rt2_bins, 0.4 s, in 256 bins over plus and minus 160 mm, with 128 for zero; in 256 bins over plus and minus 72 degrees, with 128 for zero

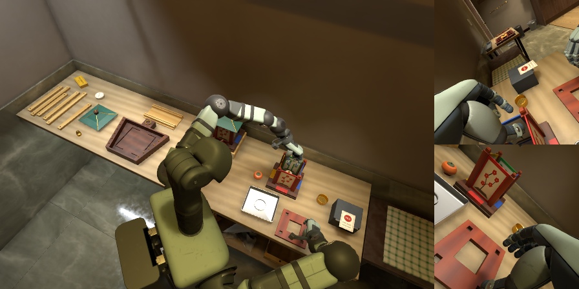R 519 -66 118, -4 16 -99, 79 61 7, 57, tips 13 6 104, 17 75 105, 4 75 105, -10 74 102. L 600 188 233, -13 -30 -95, -79 60 -8, 11, tips 12 -23 104, 13 -56 105, 6 -36 62, -8 -34 55. Base. Camera -4 -257 1204, 27 55 -79, 92 -40 3

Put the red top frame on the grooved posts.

0 107 135 93 114 124 132 78 128 125 128 128 127 128 128 126 128 128 128 128 120 69 162 113 130 136 221 128 128 128 128 128 128 128 128 128 128 128 128 128 128 128
